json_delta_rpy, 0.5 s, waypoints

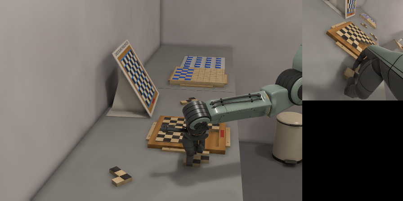R 433 326 16, 1 -3 -100, 53 -85 3, 19, tips 22 30 129, 23 83 130, 8 52 89, -13 48 79. Base. Camera -224 1290 660, 62 -71 -34, -75 -66 0

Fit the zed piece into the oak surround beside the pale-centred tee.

{"arm": {"position": {"x": 0.0, "y": 0.2, "z": -6.7}, "rotation": {"roll": 0.0, "pitch": -0.5, "yaw": 0.0}, "grip": 0.13, "thumb": {"thumb_x": 0.4, "thumb_y": 2.1, "thumb_z": 0.0}, "index": {"index_x": 0.6, "index_y": -3.2, "index_z": 0.2}, "middle": {"middle_x": 0.0, "middle_y": 0.0, "middle_z": 0.1}, "ring": {"ring_x": 0.0, "ring_y": 0.1, "ring_z": -0.7}}, "base": {"forward": -0.6, "left": 0.0, "turn_left": 0.0}}
